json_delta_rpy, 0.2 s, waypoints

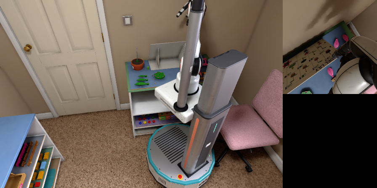R 576 -400 1219, 8 61 -79, 0 -79 -61, 99, tips 21 -16 175, 22 148 176, 9 62 106, -14 57 94, -31 56 84. Base. Camera -574 730 1766, 64 -37 -67, -53 -85 -4

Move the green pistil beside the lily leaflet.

{"arm": {"position": {"x": 0.1, "y": -0.3, "z": -3.2}, "grip": 0.72, "thumb": {"thumb_x": -0.1, "thumb_y": -0.6, "thumb_z": -0.3}, "index": {"index_x": -0.3, "index_y": 0.6, "index_z": -0.5}, "middle": {"middle_x": 0.0, "middle_y": 0.0, "middle_z": 0.1}, "ring": {"ring_x": -0.1, "ring_y": -0.2, "ring_z": 0.2}, "little": {"little_x": 0.3, "little_y": 0.1, "little_z": -0.1}}, "base": {"forward": 0.1, "left": 0.0, "turn_left": 0.0}}
